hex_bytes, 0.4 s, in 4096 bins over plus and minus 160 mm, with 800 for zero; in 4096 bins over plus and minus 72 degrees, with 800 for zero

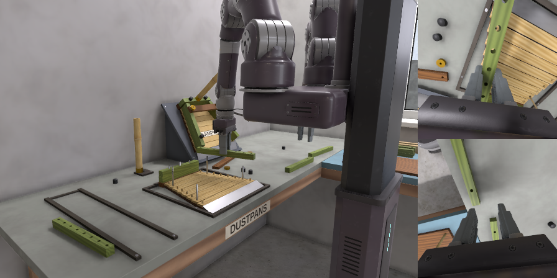R 453 279 1357, -2 100 0, -70 -1 71, 39. L 60 267 1081, 0 100 0, -46 0 -89, 21. Base. Camera 388, 0 20 98, 100 0 0

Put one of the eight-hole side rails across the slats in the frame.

3228107F27FE7FF814952800800800800800800FF6800800800
